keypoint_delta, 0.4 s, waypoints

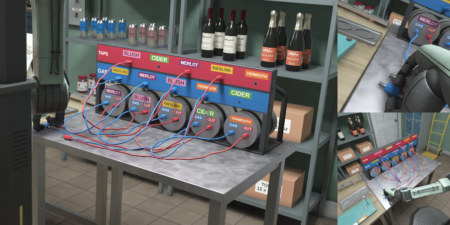R -421 556 1769, -11 94 32, 64 -18 75, 12, tips 22 34 129, 23 78 130, 8 52 90, -14 48 80. Base. Camera 558, 2 25 97, 100 -7 0

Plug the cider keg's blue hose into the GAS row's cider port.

R498500501472499469479509476t500500500m500500500r500500500 B500500500
